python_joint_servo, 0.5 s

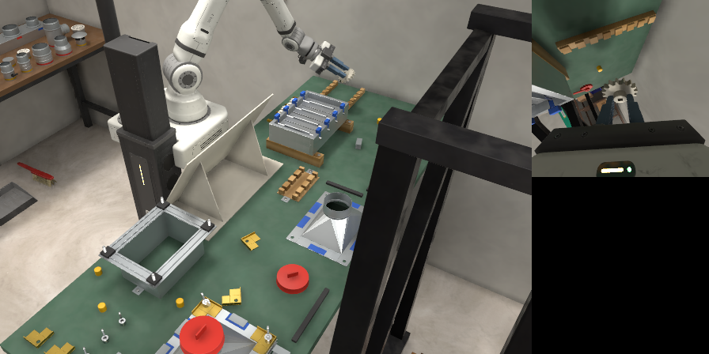R joints 33 26 125 -126 39 0, 481 -413 175, 30 -81 -51, 92 10 39, 22. Torso joints 532. Base. Camera -1077 -1043 1051, 65 41 -64, 52 -85 -1
arm.servo_j([0.583, 0.460, 2.176, -2.192, 0.675, -0.002])
arm.gripper.move(0.022)
torso.move(0.532)
base.move(0.000, 0.000, 0.000)

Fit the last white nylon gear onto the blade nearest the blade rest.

arm.servo_j([0.293, 0.438, 2.321, -1.901, 1.106, 0.279])
arm.gripper.move(0.000)
